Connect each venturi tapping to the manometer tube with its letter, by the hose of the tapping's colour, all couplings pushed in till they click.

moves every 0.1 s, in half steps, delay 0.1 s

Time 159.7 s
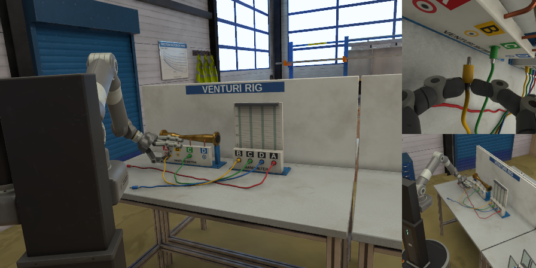C512 R453604632579560510560425471007t500482658i530600674m500512661r470600674e404493556

R519514525502506494500t500513492i500495502m500480487r500495502
R513508513t500510494i500493503m500485491r500494503
Rt500509494i500496502m500486492
Rr500498501
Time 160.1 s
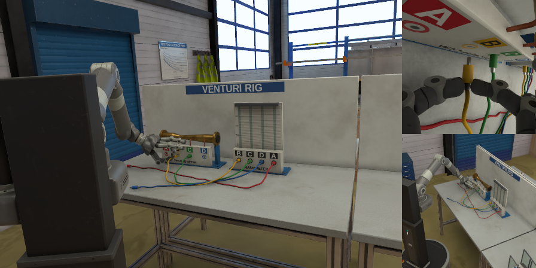C512 R455606635581558508557424469007t500482658i530594677m500512661r470594677e404498558

R500498500500500500500
R500500500
R502500501
R506500509496500502500
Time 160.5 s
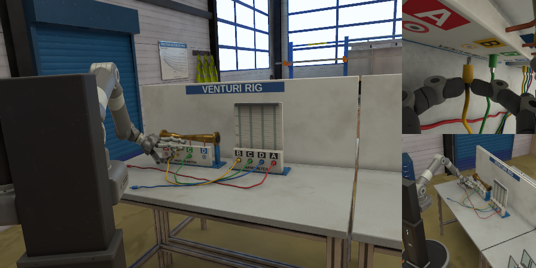C512 R456606636581558508557424469007t500482658i530593677m500512661r470594677e404498558

R510498517495498504500
R510500514496498502500
R506498509
hold
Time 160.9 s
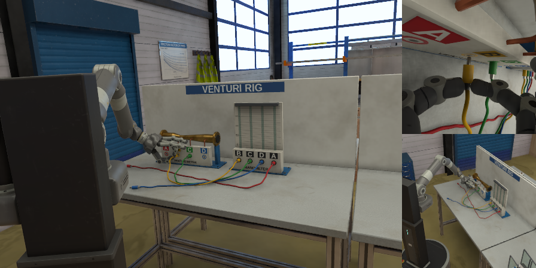C512 R457605638580559506558424472007t500482658i530593677m500512661r470594677e406500559

R500500500i500501500r500501500
hold
hold
R501500503
R504500505
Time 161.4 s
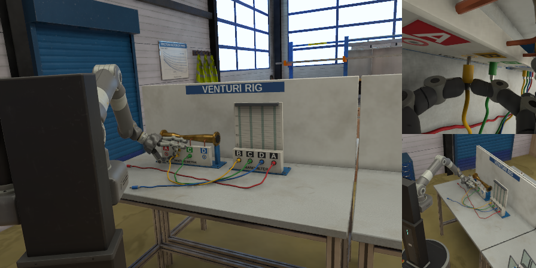C512 R457606639580559507558424472007t500482658i530594677m500512661r470595677e406500559

R504500505
R503500507
Rt500511493m500483490
Rt500513492m500481488
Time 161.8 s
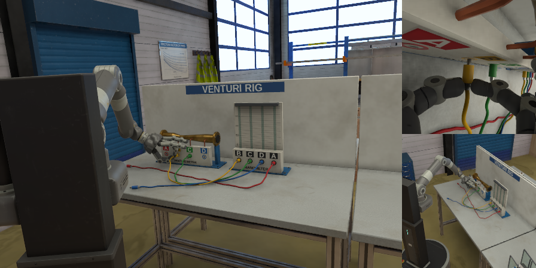C512 R458606639580559506558424472007t500482658i530594677m500512661r470595677e406501560

Rt500514491m500478486
Rt500516490m500476484
R502498504t500518488m500472480
R504498505
R506498506
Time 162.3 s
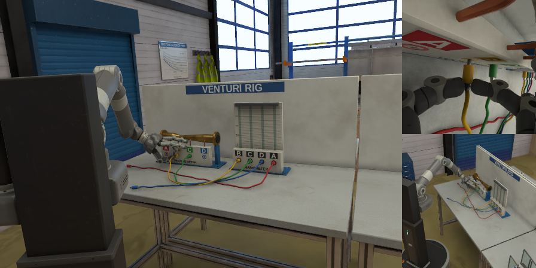C512 R458606639580559506558424472007t500482658i530594677m500512661r470595677e406501560

R506498509
R506498509
R506498509
R505498511
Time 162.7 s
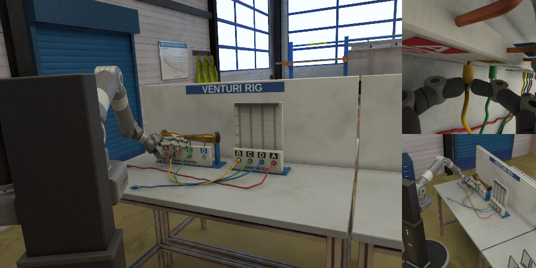C512 R458606640580559506558424472007t500482658i530594677m500512661r470595677e407501560

R507498512
R507498514
R509498516
R509498516
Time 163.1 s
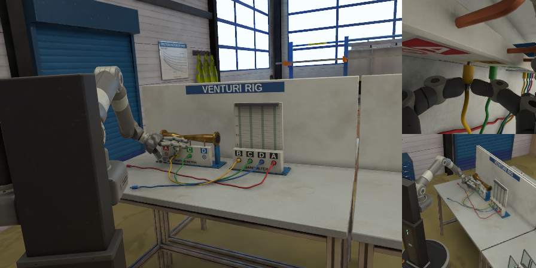C512 R458606641580559506558424472007t500482658i530594677m500512661r470595677e407502560

R509496516
R510498517
R508498513
R509496516
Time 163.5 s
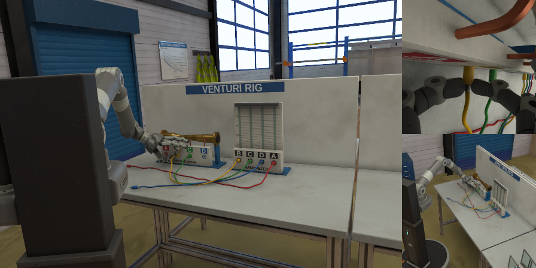C512 R459606641580559506558424472007t500483658i530594677m500513661r470595677e407503561

R510498517
R511498519
hold
hold
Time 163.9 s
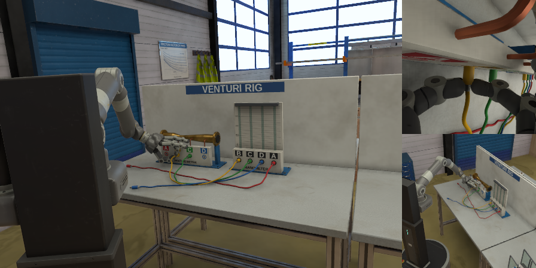C512 R459606641580559506559424472007t500483658i530594677m500513661r470595677e407503561

R506496509
R502496501
R499498497
R499498497t500514492m500477485
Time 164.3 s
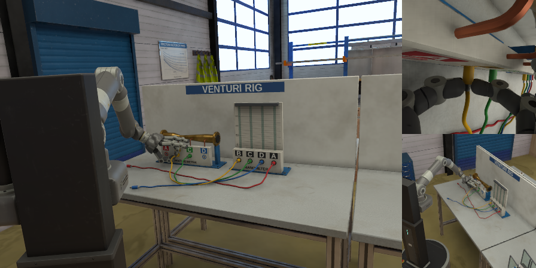C512 R459606641580559507558424472007t500483658i530594677m500512661r470595677e407502560

Rt500505498m500492496
R502498501t500499500m500501500
Rt500498500m500502500
Rt500496500m500504500
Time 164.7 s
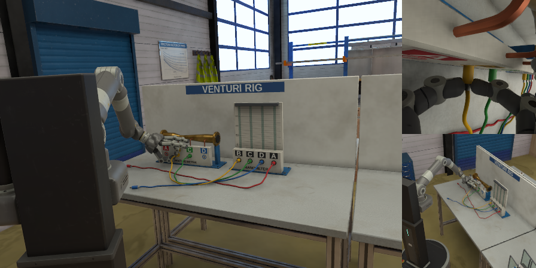C512 R459606641580559507558424472008t500482658i530594677m500513662r470595677e407502560

Rt500495500m500505500
Rt500489501i500515492m500511499r500515492
Rt500492500i500517491m500509499r500517491
Rt500497500i500517490m500506499r500517490
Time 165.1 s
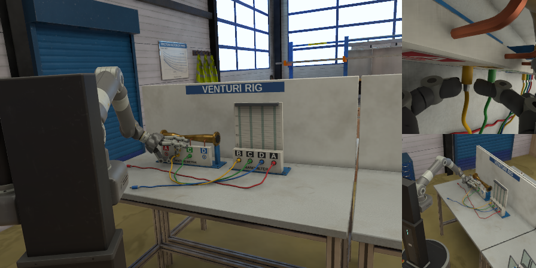C512 R459605641580559507558424472022t500475658i530601674m500520661r470601674e407502560

Ri500515490r500514490
R497498501i500512491r500511491
R488492499t500501500i500511491r500511491
R477484499
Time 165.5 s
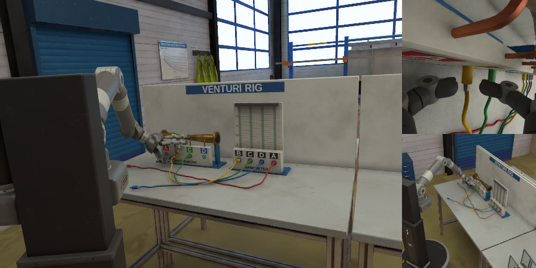C512 R459605641580559507558424472027t500474658i530620661m500524660r470618662e407501560

R466476494499494504500i500505496r500505496
R460472492497488508500
R459474489497480512500
R462482489496474517500
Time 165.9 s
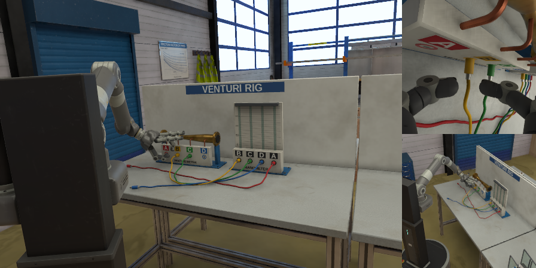C512 R451600640577562511563426477027t500474658i530624658m500524660r470625657e406492556

R461484490495470518500
R460486492495470518500
R457490493495470518500
R455492496497470519500
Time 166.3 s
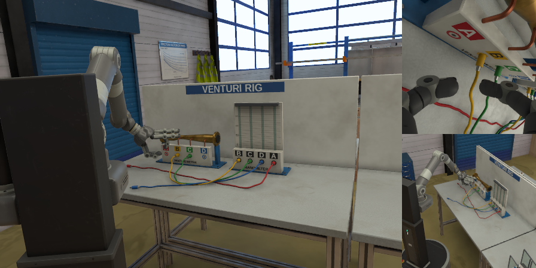C512 R441597639564572525576435495027t500474658i530625657m500524660r470625657e411480548

R456494497497470519500
R458494498495470518500
R457496500495470518500
R456498501495470521500
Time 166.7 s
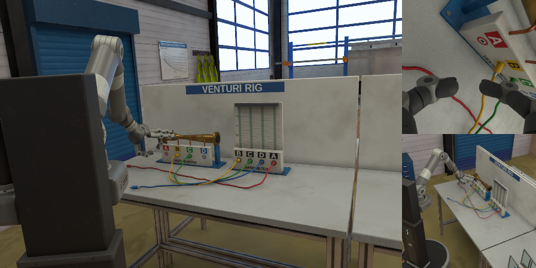C512 R431596638547581536582446516027t500474658i530625657m500524660r470625657e417473541

R456502501495468521500
R456502501497468519500
R457504500497470519500
R457506500494470520500
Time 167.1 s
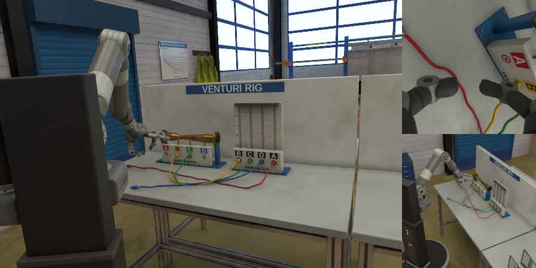C512 R420596639525587542583458538027t500474658i530625657m500524660r470625657e425471538

R460510499494470520500
R461512500497470519500
R463512501497468519500
R466512501494468520500
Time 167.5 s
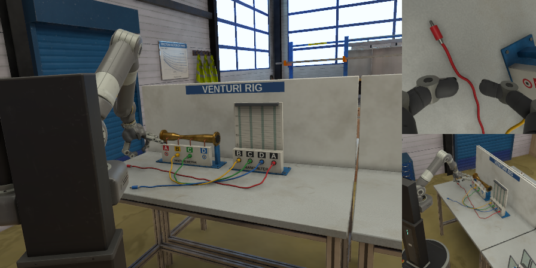C512 R410598639503591542576471558027t500474658i530625657m500524660r470625657e439476537

R472514505494470520500
R476516510495470521500
R479518513495470521500
R488518518497470519500
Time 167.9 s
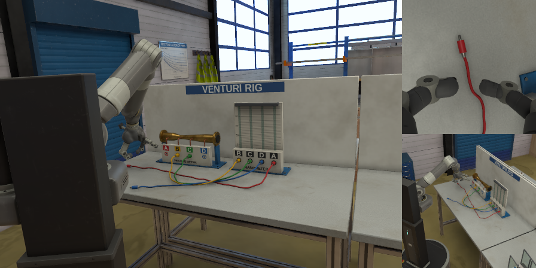C512 R403601640481591536563483576027t500474658i530625657m500524660r470625657e457490539

R494520523495472518500
R499520523496476517500
R499524519498486511500
R498524511499492504500
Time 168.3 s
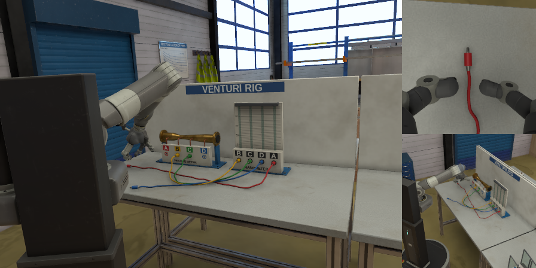C512 R402605645463589528549493587027t500474658i530625657m500524660r470625657e466509542

R497514505501496503500
hold
hold
hold
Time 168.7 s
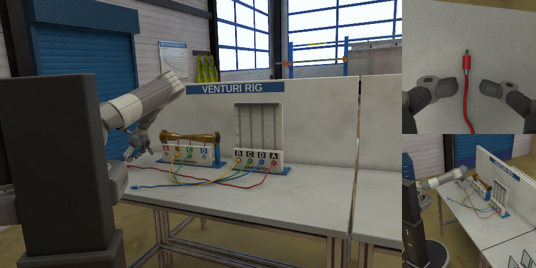C512 R402608646461588527547494588027t500474658i530625657m500524660r470625657e467512543

R489516505
R481532511t500504500m500495500
R479540513500498500500t500505500
R484540509m500495500
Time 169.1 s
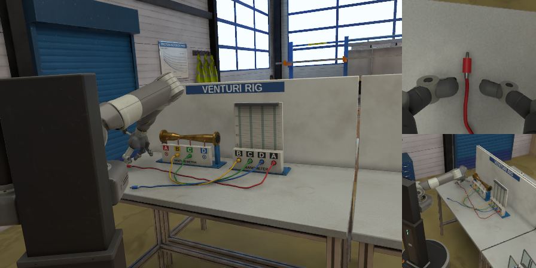C512 R399612647461588527547494588024t500475658i530625657m500522660r470625657e465516546

R491532503t500504500m500495500
R496522502t500503500m500495500
R500512500t500503500m500495500
Rt500503500m500495500e496494502
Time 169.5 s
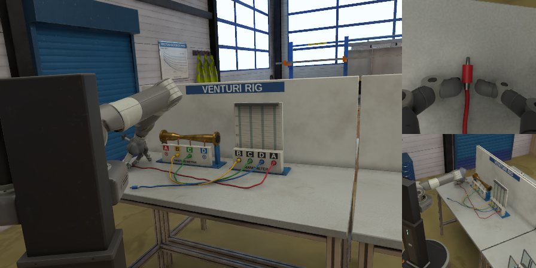C512 R397618648461588527546494589013t500480658i530625657m500516660r470625657e464519548

Rt500503500m500495500
R500504500t500504500m500495500
Rt500499500m500499499
Rt500505497i500497503m500489493r500497503
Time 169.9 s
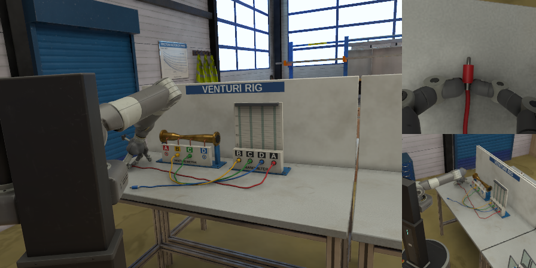C512 R397618648461588527546494589007t500482658i530625657m500513661r470625657e463518548

Rt500512493i500493506m500479486r500494506
Rt500517489i500493506m500473480r500493506
Ri500492506m500473481r500492507
R498500499t500519489i500492506m500472481
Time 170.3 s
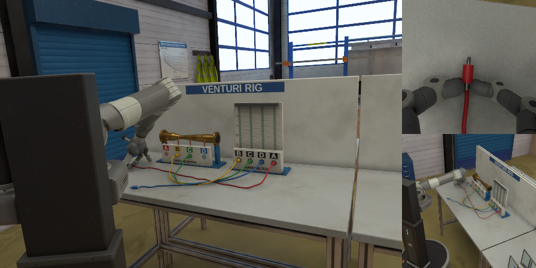C512 R397618648461588527546493588007t500482658i530619662m500512660r470623658e463518548

R499492497i500492506r500493506
R501474496500502500500t500519488i500492505r500490508
R503456495499506497500i500492505r500490508
R508452496501516491500t500516490i500492505m500476484r500490507
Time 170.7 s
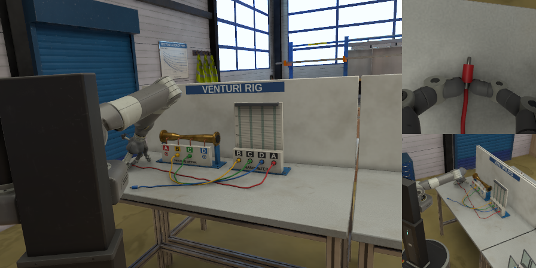C512 R398614648462588528547493588007t500482659i530609669m500512661r470615665e463513546

R512460493502524487500t500513492i500492505m500481488r500492505
R513466492504530483500t500514491i500492505m500480487r500495503
R517470490505532482500t500516490i500495503m500477485r500496503
R519474489506532480500t500517488i500498501m500475482r500495503
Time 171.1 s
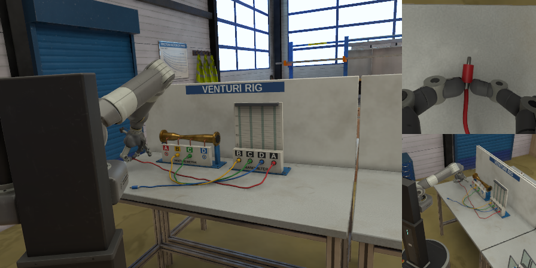C512 R401606647478591536562485577007t500482659i530600674m500512661r470606671e453493544

R524478490505532479500t500519487m500472480r500496502
R527482489503532481500r500500499
R528486487505532482500r500499500
R529488489506532480500i500499500r500497501
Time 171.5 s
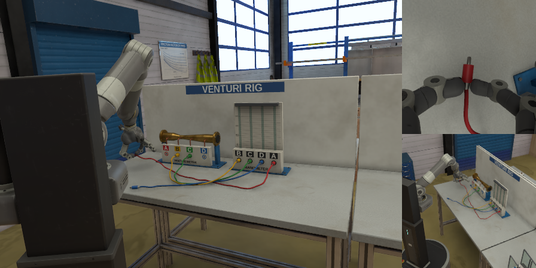C512 R407602644500591542576473559007t500482659i530599675m500512661r470603673e435478542

R529490489505532479500r500494503
R531494490503532481500e421482502
R534498492503534481500i500498501r500495502e429492505
R533498491505534479500e438502509
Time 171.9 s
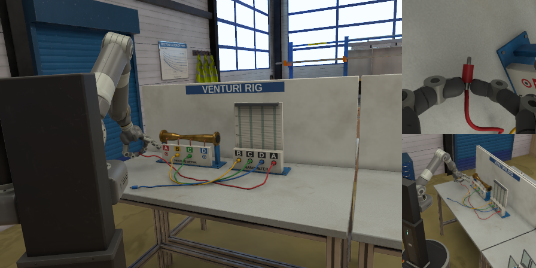C512 R414600642523587543583460538007t500482659i530598675m500512661r470598675e418474542

R533502491505532479500
R533504494505532479500
R534506496505532479500
R531508497505532479500
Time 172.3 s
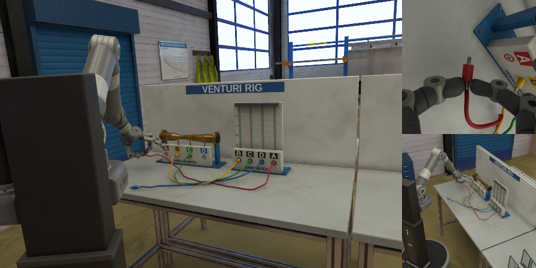C512 R422600640546581537583446515007t500482659i530596676m500512661r470595676e408477545

R533510498506534480500
R532512500505534482500
R531512501503532481500
R528510505503532481500
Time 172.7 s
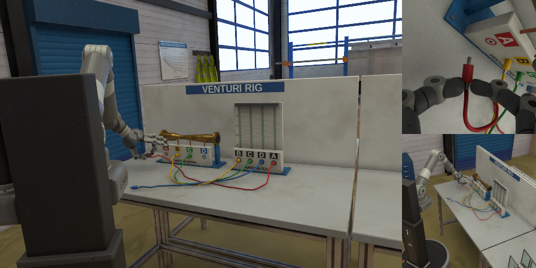C512 R430601640564572526576435492007t500482659i530596676m500512661r470595676e400486552

R526510508505532482500
R524512511505530482500
R523514513504524483500
R519514518502516489500t500519486i500499500m500473481r500499500
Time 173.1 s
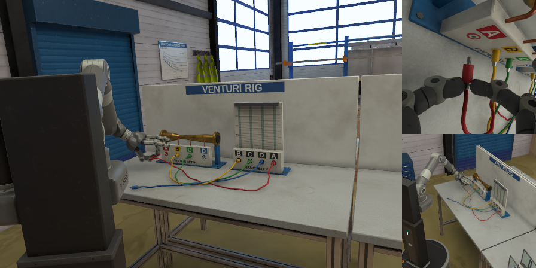C512 R436603641578561512562426473007t500482659i530596676m500512661r470595676e394500559

R519514518502510494500t500518487m500475483
R514508512t500515490i500497501m500479487r500496502
Rt500511492i500495502m500485491r500495502
Rt500510493i500496501m500487493r500497502
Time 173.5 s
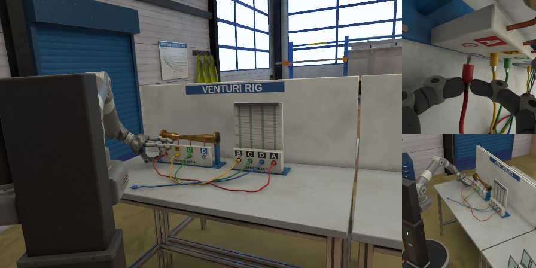C512 R439606644581558507557424469007t500482659i530594677m500512661r470593677e394506561

R500500500i500499500r500501500
Ri500502499
R502500501
R507500507496498502500
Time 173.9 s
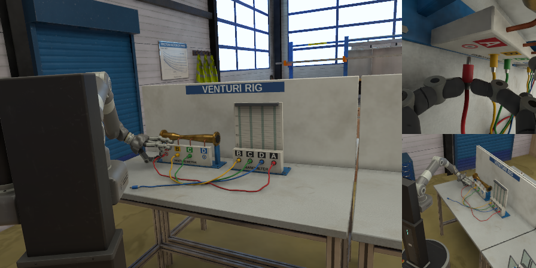C512 R439606644581558507557424469007t500482658i530592677m500512661r470592677e394506561

R512500515492496504500r500502499
R512500515
R504498508
R501498503
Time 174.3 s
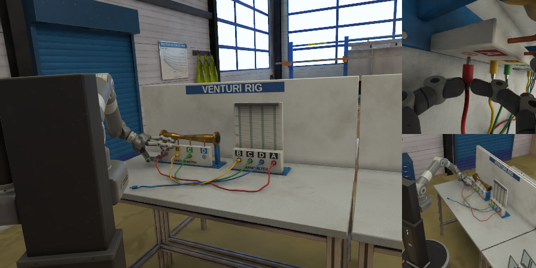C512 R441606647580560506559424472007t500482658i530593677m500512661r470594677e397508562

hold
hold
hold
R502500501
R502500504
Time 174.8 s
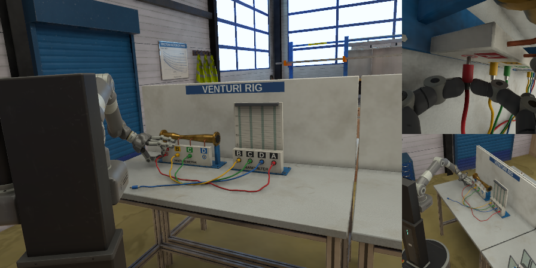C512 R441606647580560507559424472007t500482658i530593677m500512661r470594677e397508562

R504500505
R504500508i500501499m500485491
Rt500512492m500482489
Rt500514491m500480487
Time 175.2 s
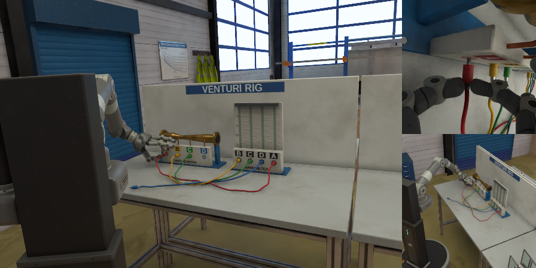C512 R441606648580560507559424473007t500482658i530593676m500512661r470594677e397509563

Rt500515490i500501500m500477485
Rt500517489m500475483
Rt500519487m500472480
R504498505
R506498506
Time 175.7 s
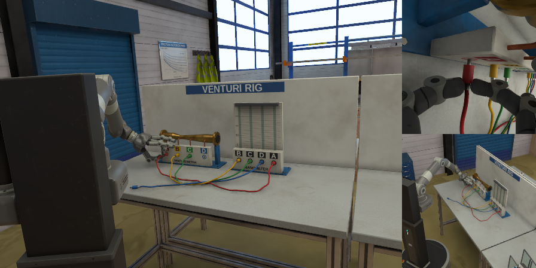C512 R441606648580560507559424473007t500482658i530595676m500512661r470594677e397509563

R506498509
R506500509
R506500509
R508498510500500500500
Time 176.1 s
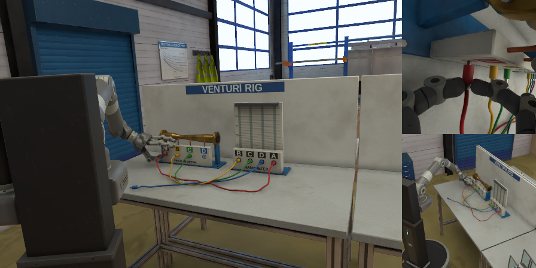C512 R442606649580560506559424473007t500482658i530595676m500512661r470594677e397510563

R507498512
R508498513
R509498516
R510498517t500518489m500471479
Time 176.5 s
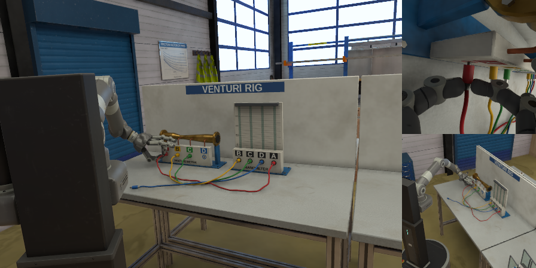C512 R442606649580560506559424473007t500482658i530595676m500512661r470594677e398511563

R510498514
R508498510
R508498513
R510498514
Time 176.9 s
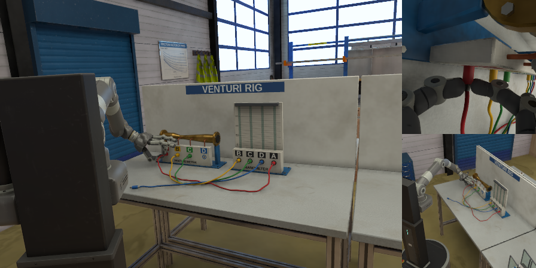C512 R443606650580560506559424473007t500483658i530595676m500512662r470594677e398512563

R510498517
R512498518
hold
hold
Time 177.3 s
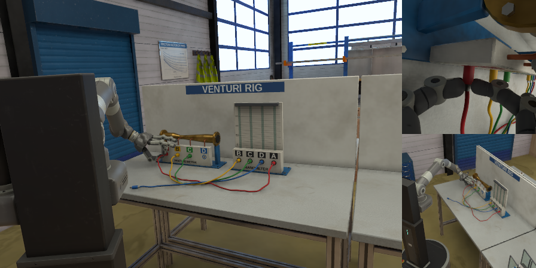C512 R443606650580560506559424473007t500483658i530595676m500512661r470594677e398512563

R506498509
R502498501
R499498497
R501498496t500513492m500477484
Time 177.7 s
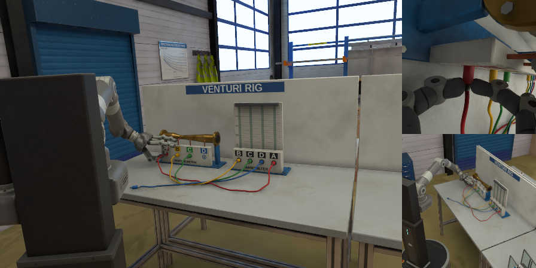C512 R443606650580560507559424473007t500482658i530595676m500512662r470594677e398511563

R501500498t500505498m500492496
R502500501t500499500m500501500
Rt500498500m500502500
Rt500496500m500504500
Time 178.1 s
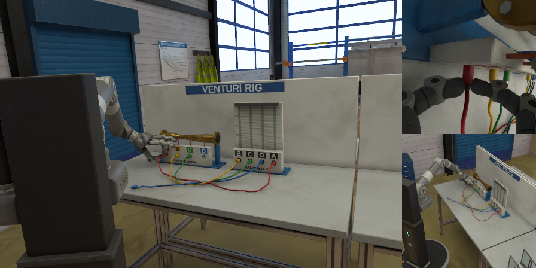C512 R442606650580560506559424473008t500482658i530595676m500513662r470594677e398511563

Rt500495500m500505500
Rt500488501i500514493m500512499r500515492
Rt500492500i500520489m500509499r500520489
Rt500497500i500523486m500506499r500523485
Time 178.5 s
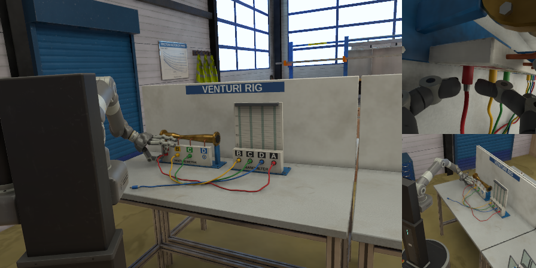C512 R443606650580560506559424473026t500473658i530605671m500522661r470605671e398511563

Ri500516489r500516489
R498498499i500511491r500512491
R489492498i500507494r500507494
R481484497500498500500r500504497
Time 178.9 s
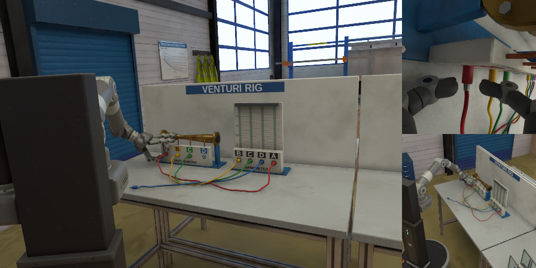C512 R442605650580560506559424473027t500474658i530622659m500524661r470623658e398510563

R475476488499494502500
R473472479497488505500r500504496
R479474471495478511500i500501499
R485482466493472514500r500503497
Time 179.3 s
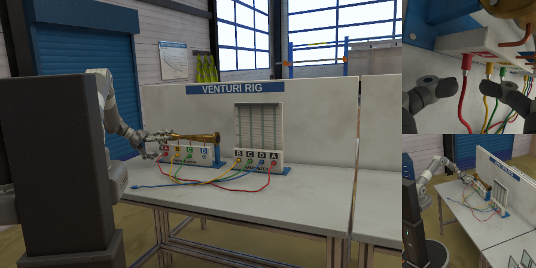C512 R436600646576563513565426481027t500474658i530624658m500524661r470622659e398498558

R490486462492468516500r500504496
R489488459492468516500
R491488453493468517500
R490490450493468517500
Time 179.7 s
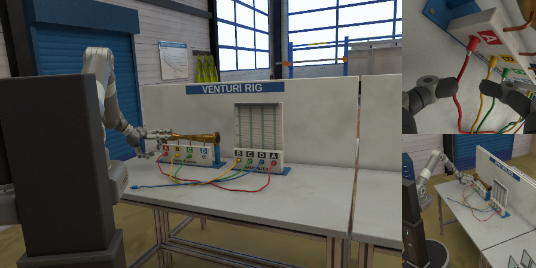C512 R433597637563573527575434502027t500474658i530625657m500524661r470622660e405480548

R493492447492468516500
R492494444492466516500
R491496441493466517500
R495496439492468516500
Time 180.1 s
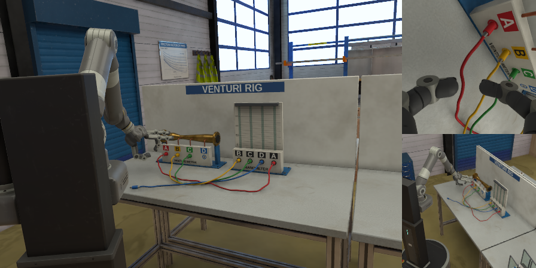C512 R431596625546581537578444526027t500474658i530625657m500524661r470622660e413466535

R496498437492468516500
R496500437492468516500
R498500436492468516500
R499502437493468517500
